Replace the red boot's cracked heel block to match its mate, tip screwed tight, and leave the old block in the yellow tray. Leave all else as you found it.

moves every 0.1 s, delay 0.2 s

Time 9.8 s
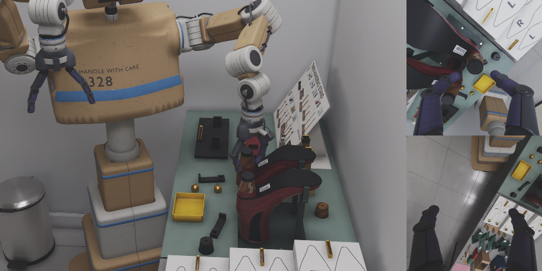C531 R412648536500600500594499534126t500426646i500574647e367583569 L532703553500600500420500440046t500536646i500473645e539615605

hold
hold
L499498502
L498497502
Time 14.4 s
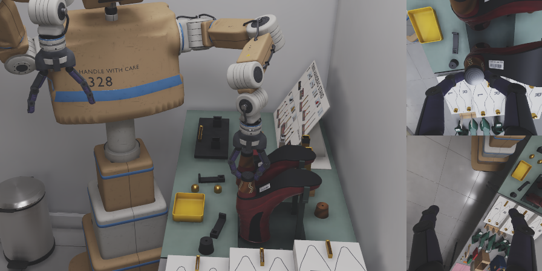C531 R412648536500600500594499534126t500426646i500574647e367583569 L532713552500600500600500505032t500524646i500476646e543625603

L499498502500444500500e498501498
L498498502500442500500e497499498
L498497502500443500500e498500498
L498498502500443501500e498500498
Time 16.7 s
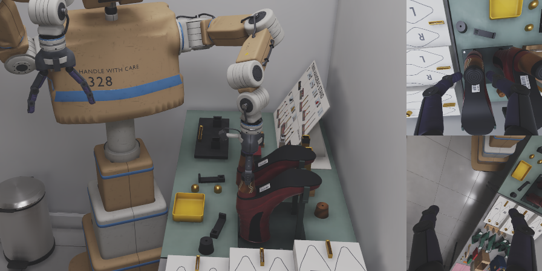C531 R412648536500600500594499534126t500426646i500574647e367583569 L532712553499600500530500596044t500530646i500470647e541622603

L499498502500557500500
L499499502500558500500e498501498
L499498501500558500500e499503498
L499498501500557500500
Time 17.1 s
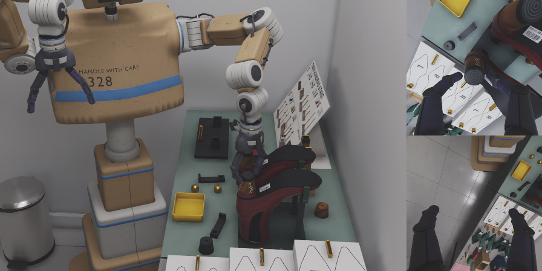C531 R412648536500600500594499534126t500426646i500574647e367583569 L532712553500600501592500540044t500530646i500470647e541621603

L499499501500556500500e498501498
L499499501499557500500e500504498
L500499501499558500500
L500498501500556499500e498501498
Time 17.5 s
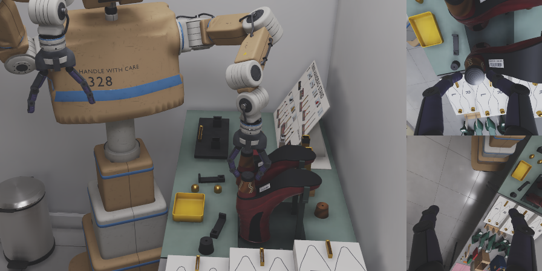C531 R412648536500600500594499534126t500426646i500574647e367583569 L532712553500600501590500456044t500530646i500470647e541621603

L499498502500557499500
L499499502500557500500e499502498
L499498501500556500500
L499499501500556500500e499501499
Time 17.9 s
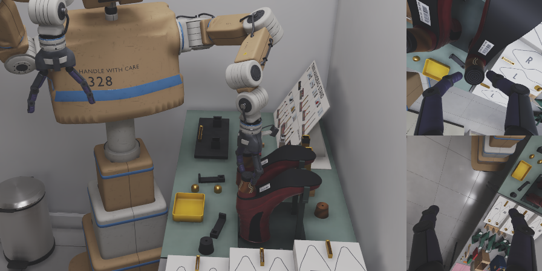C531 R412648536500600500594499534126t500426646i500574647e367583569 L532712553501600500525500403044t500530646i500470647e541621603

L499499501499557500500e500503499
L499498501499556500500e501504499
L499498502500558500500
L499499502500557500500e499502498
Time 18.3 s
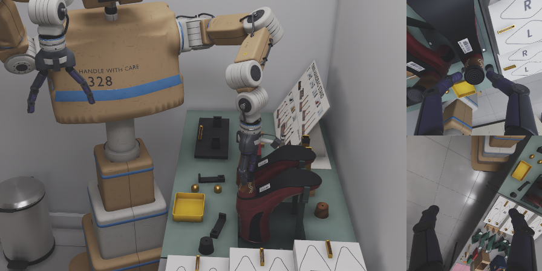C531 R412648536500600500594499534126t500426646i500574647e367583569 L532712553500600500444500417044t500530646i500470647e541621603

L499499501500557500500
L500498501500557500500
L499498501499553500500
L499498501499534500500
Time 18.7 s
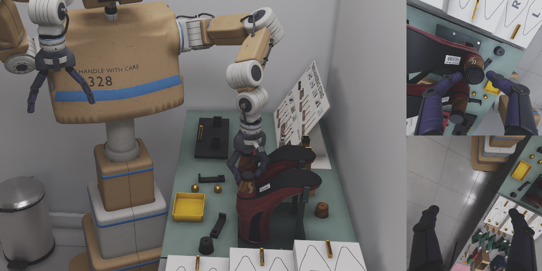C531 R412648536500600500594499534126t500426646i500574647e367583569 L532712553500600500401500488044t500530646i500470647e541620603

hold
hold
hold
Lt500495500i500505500
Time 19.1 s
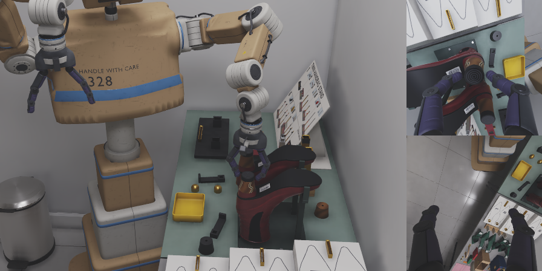C531 R412648536500600500594499534126t500426646i500574647e367583569 L532712553500600499404500528044t500530646i500470647e540618603

hold
Lt500495500i500505500
Lt500495500i500505500
L499499501500499500500t500497499i500505499
L499499501500495500500t500492497i500512496
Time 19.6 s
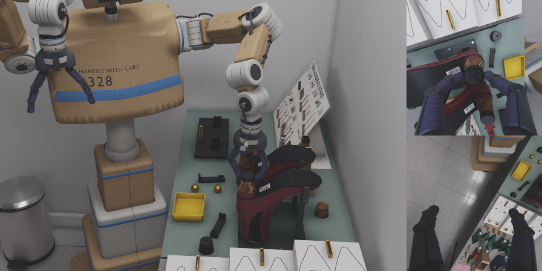C531 R412648536500600500594499534126t500426646i500574647e367583569 L532712553500600499404500528035t500526647i500474647e540618603

L499499501500476500500t500487495i500519493
L499498501500455500500i500520493
L499498502500444500500t500486496i500520493
L499498502500444500500t500487496
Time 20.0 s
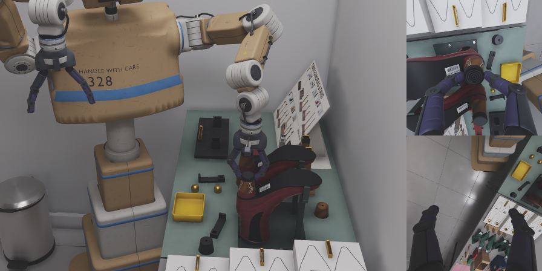C531 R412648536500600500594499534126t500426646i500574647e367583569 L532712553500600499400500492032t500524646i500476646e541620603

L499498501501443500500
L499498501501443500500
L499498502500443500500e499505497
L499498502500443500500
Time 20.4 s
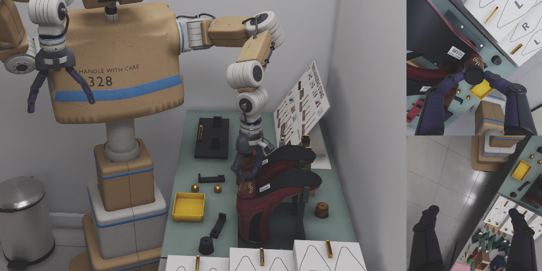C531 R412648536500600500594499534126t500426646i500574647e367583569 L532712553500600500440500420032t500524646i500476646e543625603

L499498502500443500500e497500497
L499498502500443500500
L499497502500442499500e496499497
L499498502501443500500e495497497
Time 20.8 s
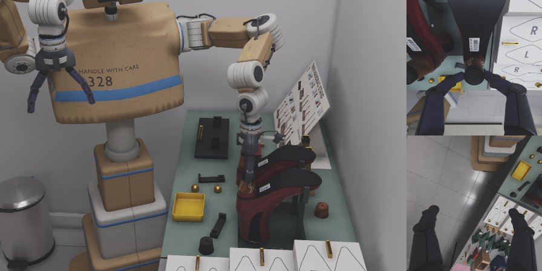C531 R412648536500600500594499534126t500426646i500574647e367583569 L532712553500600500521500402032t500525646i500476646e543625603

L499498502500444500500
L499497501500443500500e498501498
L499498502500442500500
L499498502500443500500e497500497
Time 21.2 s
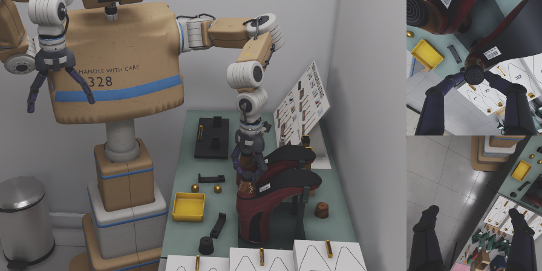C531 R412648536500600500594499534126t500426646i500574647e367583569 L532712552500600500588500452032t500525646i500476646e543625603

L499498502500442500500e497499498
L499497502500443500500e497498498
L499497502500444501500
L499498502500443501500e498500498
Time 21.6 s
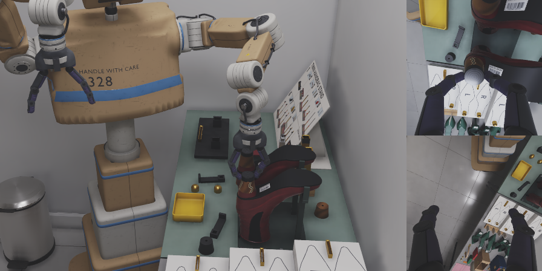C531 R412648536500600500594499534126t500426646i500574647e367583569 L532712553500600500594500534032t500525646i500476646e543625603

L499498502500444500500
L499497502500443500500e498500498
L499498502500443500500e497498498
L499497501500442500500
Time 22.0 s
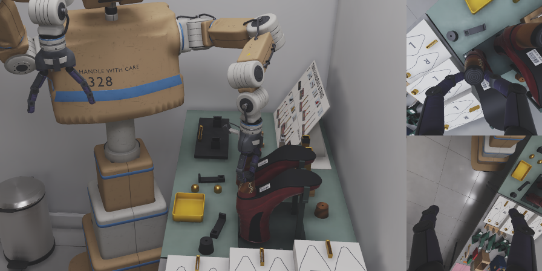C531 R412648536500600500594499534126t500426646i500574647e367583569 L532712553500600500536500593032t500524646i500476646e543625603

L499497501500443500500e499503498
L499498501500447500500e498500498
L499497501500466500500
hold
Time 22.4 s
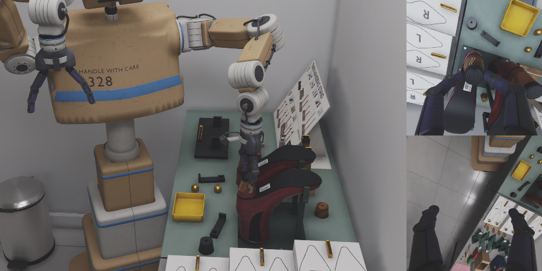C531 R412648536500600500594499534126t500426646i500574647e367583569 L532712553500600500454500589032t500524646i500476646e543625603

hold
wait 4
L499497502
hold
hold
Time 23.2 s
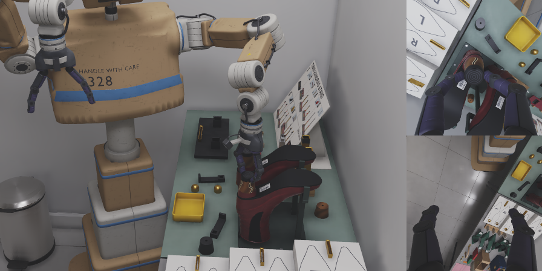C531 R412648536500600500594499534126t500426646i500574647e367583569 L532712553500600500445500584032t500524646i500476646e543625603

Lt500490497i500515495
Lt500497499i500505499
Lt500501500i500499500
L499497501500504500500t500503500i500497500
L499498501500524500500t500504500i500496500
L499498501500546500500
L499499502500554500500t500503500e493491498
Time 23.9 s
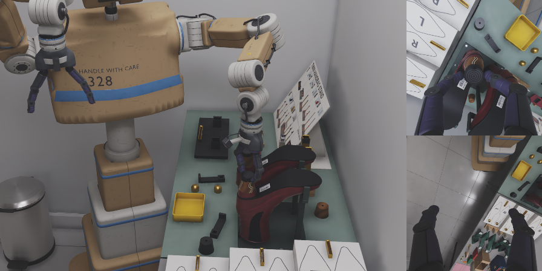C531 R412648536500600500594499534126t500426646i500574647e367583569 L532712553499600500460500591039t500527646i500472647e543625603

L499499501499557500500
L499498501499557500500
L499498501500556500500e495498496
L499499501500557500500e497502496
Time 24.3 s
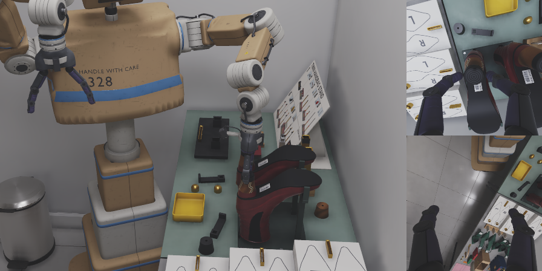C531 R412648536500600500594499534126t500426646i500574647e367583569 L532712553499600500541500591043t500530646i500471647e541621603

L499499502500558500500e499504497
L499498502500556500500
L499498501500556500500e497501497
L499498501499557499500
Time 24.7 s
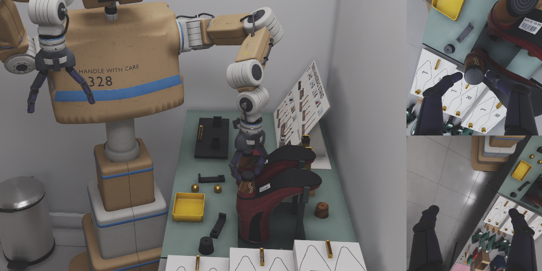C531 R412648536500600500594499534126t500426646i500574647e367583569 L532712553499600501596500529043t500530646i500471647e541621603

L499499501499556500500e499502498
L499499501500556500500
L500499502500557499500e497501497
L499498502500558499500e499503498
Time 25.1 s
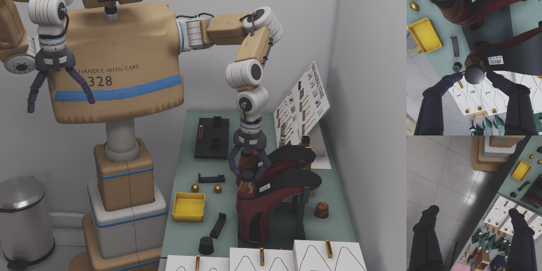C531 R412648536500600500594499534126t500426646i500574647e367583569 L532712553500600500585500448043t500530646i500471647e541620603

L499498501500556500500
L499499501500556500500e499503498
L499499501500556500500
L500499501500556500500e499501499
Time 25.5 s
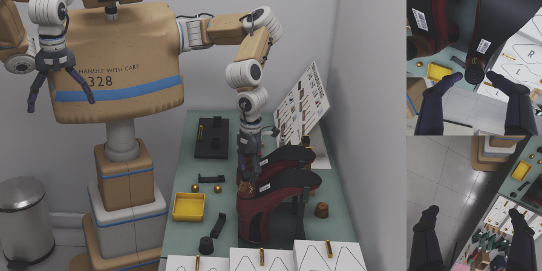C531 R412648536500600500594499534126t500426646i500574647e367583569 L532712553501600500514500401043t500530646i500471647e541621603

L499498501499557500500e501502500
L499498502500557500500
L499498502500557500500e499502498
L499498501499556500500
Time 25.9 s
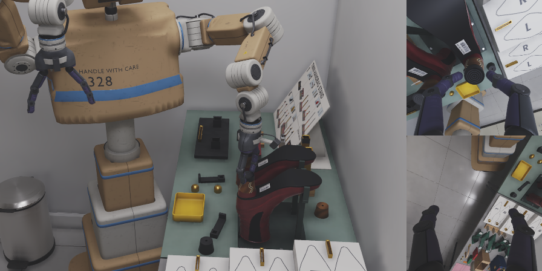C531 R412648536500600500594499534126t500426646i500574647e367583569 L532712553500600500435500424043t500530646i500471647e541620603

L500499501500557500500e499501499
L499499501500558500500
L499499501500552500500
L499498501500534500500
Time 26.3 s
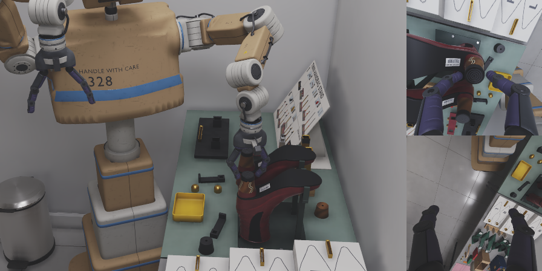C531 R412648536500600500594499534126t500426646i500574647e367583569 L532712553500600500400500499043t500530646i500471647e541620603

hold
hold
hold
hold
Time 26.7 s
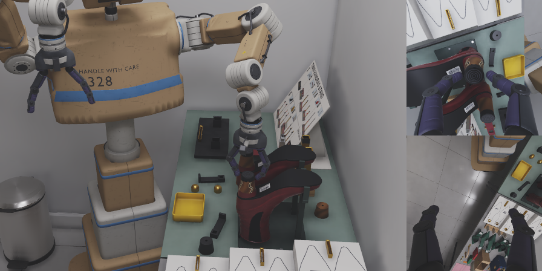C531 R412648536500600500594499534126t500426646i500574647e367583569 L532712553500600500404500528043t500530646i500471647e540619603

hold
L499500502
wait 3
Lt500495500i500505500
hold
Lt500495500i500505500
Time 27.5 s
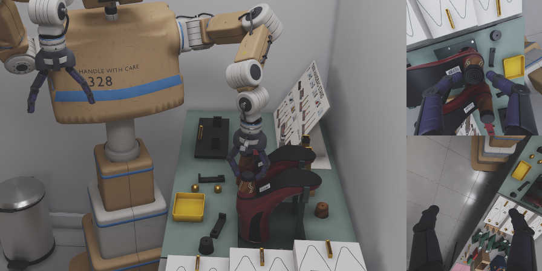C531 R412648536500600500594499534126t500426646i500574647e367583569 L532712553500600500404500528043t500530646i500471647e540619603

Lt500495500i500501500
Lt500498500i500505499
L499498501500495500500t500493498i500512497
L499499501500475500500t500488496i500520494
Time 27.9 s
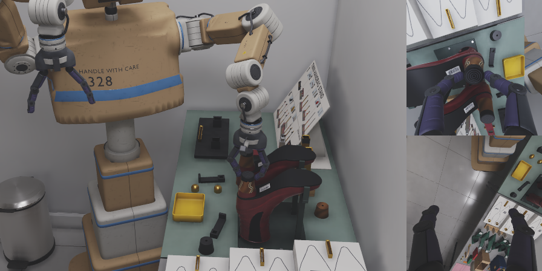C531 R412648536500600500594499534126t500426646i500574647e367583569 L532712553500600500404500528035t500525646i500474647e540619603

L499499501500455500500t500487496i500521493
L499498501500446500500t500486496i500521493
L499498501500443500500
L499498501500443499500t500486495
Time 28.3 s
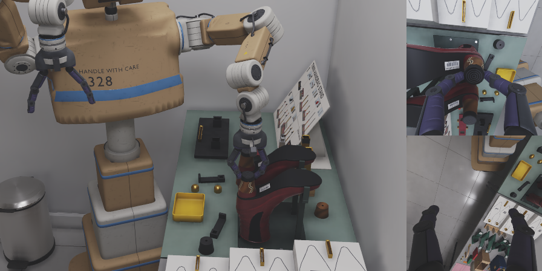C531 R412648536500600500594499534126t500426646i500574647e367583569 L532712553500600500404500472032t500525646i500476647e542622603

L500498501500443499500
L500498501500443500500e499503498
L500498502500444500500
L500498502500444500500e497500497
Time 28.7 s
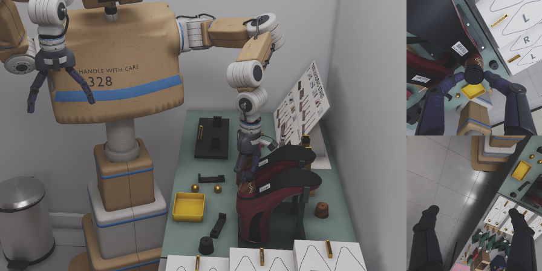C531 R412648536500600500594499534126t500426646i500574647e367583569 L532712552500600500459500409032t500524646i500476647e543625603

L500498502500444500500
L499498502500444500500e496498497
L500498502500444500500
L500498502501444500500e497501497
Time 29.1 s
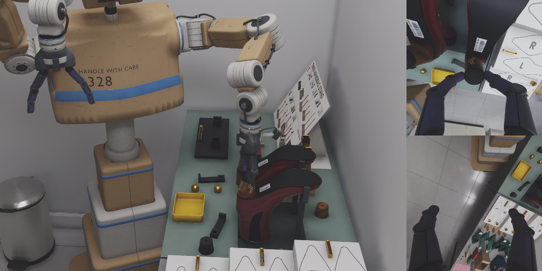C531 R412648536500600500594499534126t500426646i500574647e367583569 L532712552500600500542500409032t500525646i500476647e543625603

L500498502501442500500e496499497
L499498502500443500500e497499498
L499498502500444500500e498499499
L499497503500443500500
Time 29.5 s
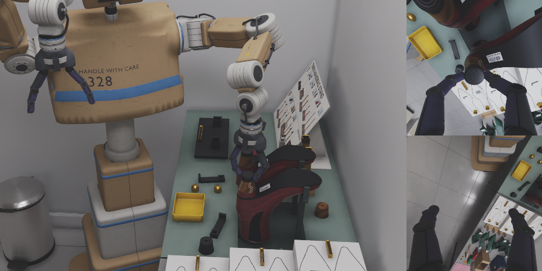C531 R412648536500600500594499534126t500426646i500574647e367583569 L532712552500600500596500472032t500525646i500476647e543625603

L499497502500444500500e498500498
L499498502500442500500e497498498
L499498502500444500500
L499498502500444500500e498501498
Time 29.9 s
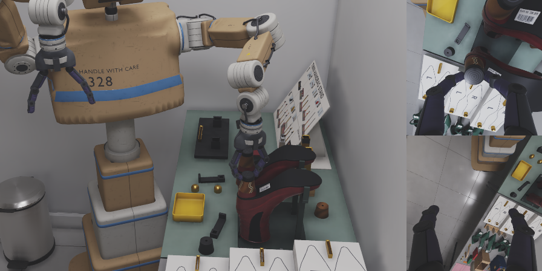C531 R412648536500600500594499534126t500426646i500574647e367583569 L532712552500600500584500555032t500524646i500476647e543624603

L499498502500443501500
L498497502500444500500e498500498
L498498502500443500500e497500497
L498498502500444500500e497498498
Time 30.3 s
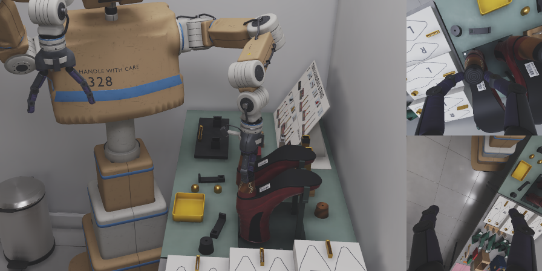C531 R412648536500600500594499534126t500426646i500574647e367583569 L532712553500600500513500599032t500524646i500476647e543625603

L499498502500447501500
L499497501500466500500
hold
hold
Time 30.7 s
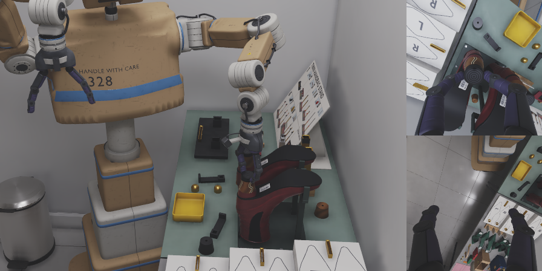C531 R412648536500600500594499534126t500426646i500574647e367583569 L532712553500600500446500584032t500524646i500476647e544626603

L499498501500500500500
Lt500490497i500516495
Lt500497499i500506499
Lt500501500i500499500
Lt500503500i500497500
L499498502500504500500t500504500i500495500
L499498502500523500500
L499499501500543500500i500497500e494492498
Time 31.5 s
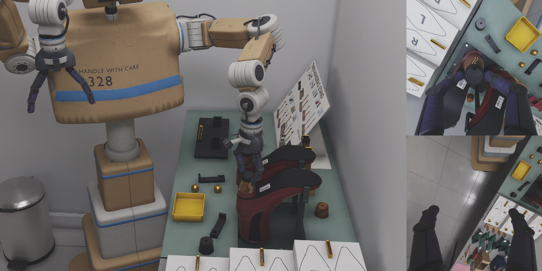C531 R412648536500600500594499534126t500426646i500574647e367583569 L532712553500600500445500584037t500527646i500473647e543626603

L498499501500551500500t500501500
L499498501500552500500
L499498501500554500500
L499498501500554500500
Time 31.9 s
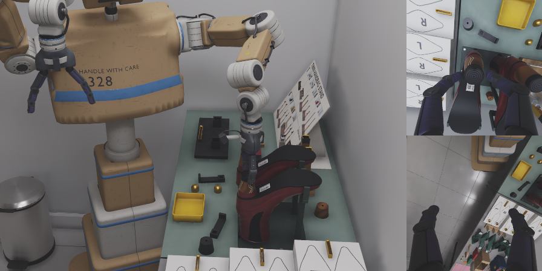C531 R412648536500600500594499534126t500426646i500574647e367583569 L532712553500600500504500600043t500530646i500470647e542622603

L499499502500553500500e498500498
L499498501500553500500
L500498501500553500500e498502498
L499498501500553500500
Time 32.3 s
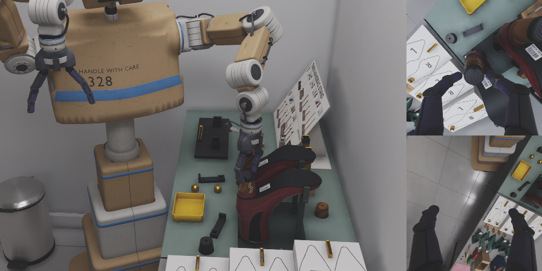C531 R412648536500600500594499534126t500426646i500574647e367583569 L532712553500600501576500566044t500530646i500470647e541620603

L499499502500553500500e499502498
L499498502500553500500
L499499501500554500500e499503498
L499499501499549500500
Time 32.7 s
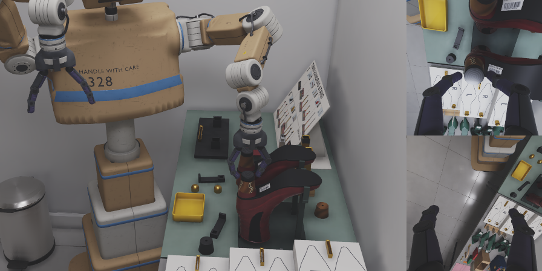C531 R412648536500600500594499534126t500426646i500574647e367583569 L532712553500600501600500491044t500530646i500470647e541620603

L499499502500530500500
L499498501500511500500
L499498501
hold
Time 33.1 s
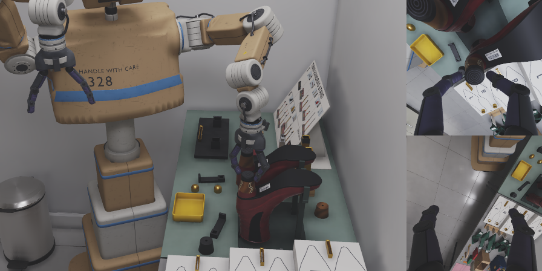C531 R412648536500600500594499534126t500426646i500574647e367583569 L532712553500600501579500438044t500530646i500470647e541620603

Lt500495500i500506499
hold
Lt500495500i500506500
Lt500501500i500505500
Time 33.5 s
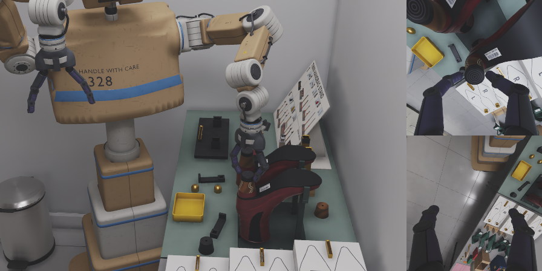C531 R412648536500600500594499534126t500426646i500574647e367583569 L532711553500600500578500438037t500527646i500474647e541620603

L499499501500499500500t500498499i500503499
Lt500492498i500510497
L499499501500496500500t500486496i500517494
L499498501500478500500t500486496i500519494
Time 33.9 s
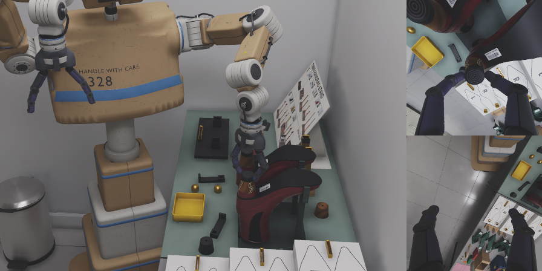C531 R412648536500600500594499534126t500426646i500574647e367583569 L532712553500600500579500439034t500526646i500476646e541620603

L499498502500459500500t500486496i500519494
L499498502500452500500
L499498501500449500500
L499499501500449500500e499505497
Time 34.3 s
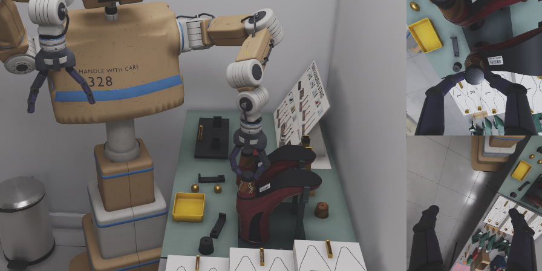C531 R412648536500600500594499534126t500426646i500574647e367583569 L532712553500600500599500485032t500525646i500476646e542623603

L499498502500449500500
L499498502500450500500e497500497
L499499501501449500500
L499498502500449500500e497500497
